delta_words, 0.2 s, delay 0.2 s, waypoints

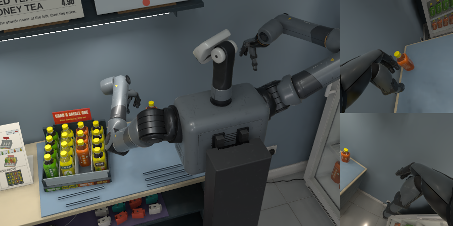R 315 979 1448, 0 100 0, -28 0 96, 96, tips 17 -13 122, 29 106 123, 6 107 125, -18 107 121. L -225 1284 1505, 0 100 0, -63 0 -78, 40, tips 17 -18 124, 26 -75 125, 6 -75 125, -13 -40 67. Camera 1476, -2 66 75, 100 3 0

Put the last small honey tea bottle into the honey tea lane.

R down 1 tipaway 0t500500500 L right 80 down 5 away 65 cw 2 open 1t500500500i500500500m500500500r500500500
